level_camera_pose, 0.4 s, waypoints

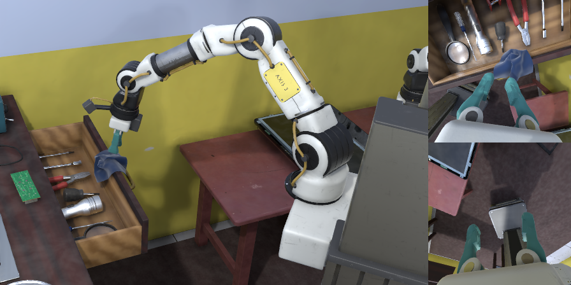R 582 836 1380, 0 100 0, 95 0 -32, 72. L -168 877 1260, -20 98 -3, 10 5 99, 20. Camera 1226, 5 56 83, 100 -9 0
R646709595500600500595500468072 L458719565480598497510505599020

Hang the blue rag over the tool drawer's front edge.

L458723566477597489462501592020
